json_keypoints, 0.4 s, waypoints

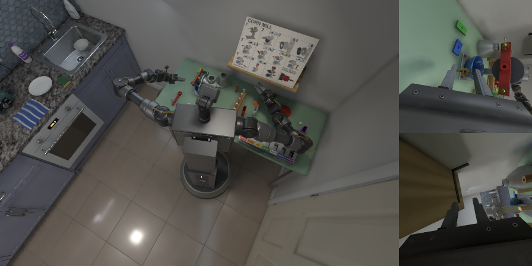R 474 -315 235, 70 67 25, 9 26 -96, 34. L 539 265 113, 35 -75 -56, -27 -66 71, 39. Base. Camera -454 -101 1489, 37 10 -92, 16 -99 -5
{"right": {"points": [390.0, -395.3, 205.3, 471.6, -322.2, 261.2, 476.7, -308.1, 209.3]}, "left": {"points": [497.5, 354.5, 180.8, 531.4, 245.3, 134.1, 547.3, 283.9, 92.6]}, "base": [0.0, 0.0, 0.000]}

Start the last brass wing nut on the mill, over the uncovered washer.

{"right": {"points": [389.8, -394.9, 205.5, 471.4, -321.8, 261.4, 476.5, -307.8, 209.6]}, "left": {"points": [485.7, 356.9, 173.8, 507.6, 236.7, 164.7, 521.5, 252.6, 120.3]}}
